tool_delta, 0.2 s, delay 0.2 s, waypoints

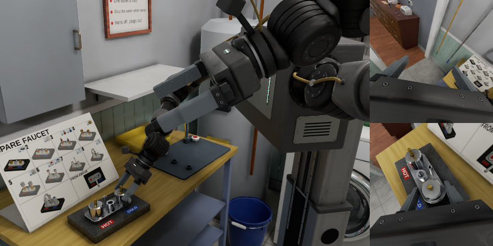R -209 684 1027, -57 75 -34, -51 0 86, 62. L -23 151 445, -87 48 -9, -12 -4 99, 110. Base. Camera 758, 1 37 93, 100 -2 0

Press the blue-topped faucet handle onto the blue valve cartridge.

R461490453489500513500 L500500500 B500500500
